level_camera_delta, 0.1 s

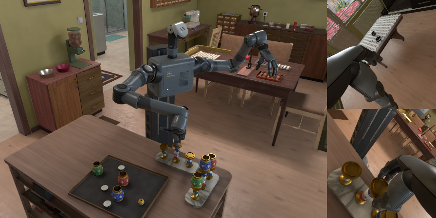R 92 876 1169, 1 100 -1, 17 1 98, 45, tips 13 14 123, 26 76 124, 6 76 124, -14 43 57. L 652 570 1536, 0 100 0, -49 0 87, 96, tips 17 13 122, 29 -106 123, 6 -107 125, -18 -107 121. Camera 1020, 1 49 87, 100 -2 0

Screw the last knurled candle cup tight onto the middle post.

R500508499500501500485t509540489i498481496m500481495r500500500 L501501498500500500500
